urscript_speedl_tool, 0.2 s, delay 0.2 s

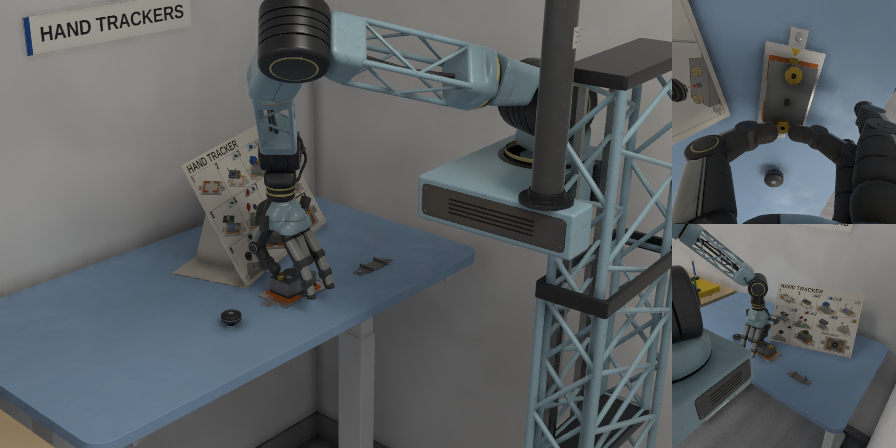R -116 885 1899, 0 100 0, 82 0 -57, 11, tips 0 -20 158, 30 100 175, 0 15 160, -30 96 176. Base. Camera 1791, 0 38 93, 100 0 0

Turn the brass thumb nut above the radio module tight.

speedl(in_tool([-0.005, -0.002, 0.000, 0.01, -0.01, 1.22]), a=5)
rq_move(255)
set_thumb([0.000, 0.000, 0.000])
set_index([0.000, 0.000, 0.000])
set_middle([0.000, 0.000, 0.000])
set_ring([0.000, 0.000, 0.000])
set_base([0.000, 0.000, 0.00])
